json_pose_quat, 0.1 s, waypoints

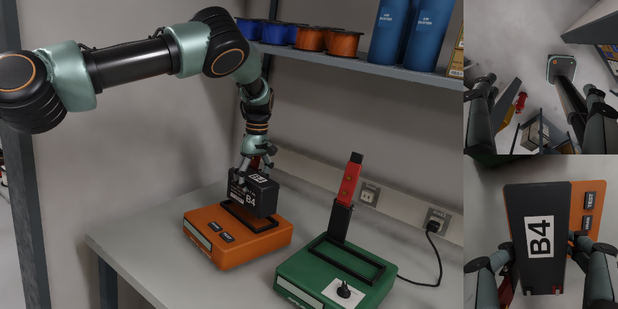R 437 -658 177, -7 -5 -100, -56 83 0, 59, tips 0 -38 145, 12 38 147, -12 38 147. L 316 322 409, 0 0 -100, 0 -100 0, 126, tips 0 75 145, 12 -74 147, -12 -74 147. Camera -486 -512 634, 92 -8 -38, -5 -99 10
{"right": {"position": [0.437, -0.658, 0.177], "rotation": [0.041, 0.291, -0.956, 0.011], "gripper": 0.059, "thumb": [0.000, -0.038, 0.145], "index": [0.012, 0.038, 0.147], "middle": [-0.012, 0.038, 0.147]}, "left": {"position": [0.316, 0.322, 0.409], "rotation": [0.001, -1.000, 0.000, 0.002], "gripper": 0.126, "thumb": [0.000, 0.075, 0.145], "index": [0.012, -0.074, 0.147], "middle": [-0.012, -0.074, 0.147]}}

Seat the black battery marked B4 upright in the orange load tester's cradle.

{"right": {"position": [0.435, -0.658, 0.161], "rotation": [0.026, 0.288, -0.957, 0.001], "gripper": 0.044, "thumb": [0.000, -0.010, 0.138], "index": [0.012, 0.014, 0.141], "middle": [-0.012, 0.014, 0.141]}, "left": {"position": [0.314, 0.325, 0.409], "rotation": [0.000, -1.000, 0.000, 0.001]}}
